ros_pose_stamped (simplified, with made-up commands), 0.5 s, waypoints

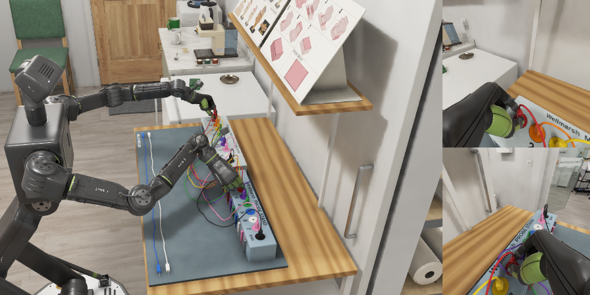R 704 -145 109, 55 15 -82, 26 -97 0, 0, tips 16 37 124, 16 58 126, 7 45 62, -10 43 56, -22 41 51. L 707 391 107, 46 -36 -81, -62 -79 0, 0, tips 15 -37 124, 16 -57 126, 7 -45 62, -10 -43 56, -22 -41 51. Base. Camera 342 -1471 1148, 18 82 -54, 98 -20 2
right_pose: {position: {x: 0.7039, y: -0.1454, z: 0.1088}, orientation: {x: -0.945, y: -0.126, z: -0.299, w: 0.039}}
right_gripper: {position: 0.0000}
right_thumb: {thumb_x: 0.0159, thumb_y: 0.0371, thumb_z: 0.1240}
right_index: {index_x: 0.0158, index_y: 0.0577, index_z: 0.1256}
right_middle: {middle_x: 0.0068, middle_y: 0.0448, middle_z: 0.0621}
right_ring: {ring_x: -0.0101, ring_y: 0.0427, ring_z: 0.0559}
right_little: {little_x: -0.0219, little_y: 0.0414, little_z: 0.0510}
left_pose: {position: {x: 0.7071, y: 0.3906, z: 0.1067}, orientation: {x: 0.900, y: -0.310, z: 0.288, w: 0.100}}
left_gripper: {position: 0.0000}
left_thumb: {thumb_x: 0.0154, thumb_y: -0.0368, thumb_z: 0.1238}
left_index: {index_x: 0.0161, index_y: -0.0573, index_z: 0.1259}
left_middle: {middle_x: 0.0068, middle_y: -0.0450, middle_z: 0.0622}
left_ring: {ring_x: -0.0102, ring_y: -0.0434, ring_z: 0.0555}
left_little: {little_x: -0.0219, little_y: -0.0415, little_z: 0.0511}
base: {forward: 0.0000, left: 0.0000, turn_left: 0.000}

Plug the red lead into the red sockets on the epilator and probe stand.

right_pose: {position: {x: 0.7039, y: -0.1445, z: 0.0919}, orientation: {x: -0.946, y: -0.127, z: -0.296, w: 0.039}}
right_gripper: {position: 0.0002}
right_thumb: {thumb_x: 0.0189, thumb_y: 0.0650, thumb_z: 0.1111}
right_index: {index_x: 0.0217, index_y: 0.0298, index_z: 0.1116}
right_middle: {middle_x: 0.0068, middle_y: 0.0449, middle_z: 0.0620}
right_ring: {ring_x: -0.0101, ring_y: 0.0427, ring_z: 0.0556}
right_little: {little_x: -0.0215, little_y: 0.0414, little_z: 0.0511}
left_pose: {position: {x: 0.7064, y: 0.3901, z: 0.0909}, orientation: {x: 0.901, y: -0.311, z: 0.285, w: 0.100}}
left_thumb: {thumb_x: 0.0182, thumb_y: -0.0633, thumb_z: 0.1124}
left_index: {index_x: 0.0212, index_y: -0.0290, index_z: 0.1117}
left_ring: {ring_x: -0.0104, ring_y: -0.0433, ring_z: 0.0556}
left_little: {little_x: -0.0213, little_y: -0.0410, little_z: 0.0515}
base: {forward: 0.0001, left: 0.0000, turn_left: 0.000}
